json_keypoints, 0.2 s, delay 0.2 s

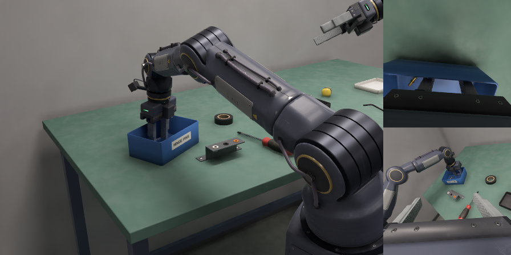R 356 -222 316, 57 70 -43, 56 -71 -42, 110. L 687 80 19, 9 2 -100, 24 -97 0, 47. Camera -208 749 510, 69 -62 -38, -68 -74 -3
{"right": {"points": [288.1, -306.5, 367.6, 319.7, -175.9, 343.5, 392.6, -268.4, 288.5]}, "left": {"points": [676.7, 77.0, 138.5, 695.4, 47.3, 19.0, 679.5, 111.9, 19.0]}}

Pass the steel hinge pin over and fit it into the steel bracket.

{"right": {"points": [288.4, -306.3, 367.5, 320.0, -175.8, 343.4, 393.0, -268.3, 288.6]}, "left": {"points": [676.7, 77.1, 138.5, 693.0, 56.6, 19.0, 681.7, 102.7, 19.0]}}
